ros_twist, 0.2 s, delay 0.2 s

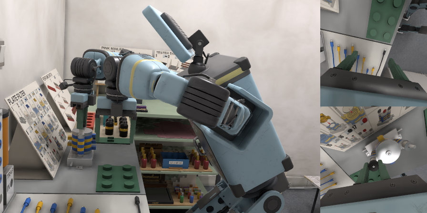R 556 33 157, 0 0 -100, -27 -96 0, 27. L 441 273 186, 0 0 -100, -100 1 0, 88. Base. Camera 467 1206 484, -16 -97 -20, -99 14 9

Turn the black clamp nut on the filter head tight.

right_twist: {linear: {x: 0.000, y: 0.000, z: 0.000}, angular: {x: -0.01, y: -0.03, z: -1.97}}
right_gripper: {position: 0.016}
left_twist: {linear: {x: 0.000, y: 0.000, z: 0.000}, angular: {x: 0.00, y: 0.00, z: 0.00}}
left_gripper: {position: 0.088}
cmd_vel: {linear: {x: 0.000, y: 0.000}, angular: {z: 0.00}}
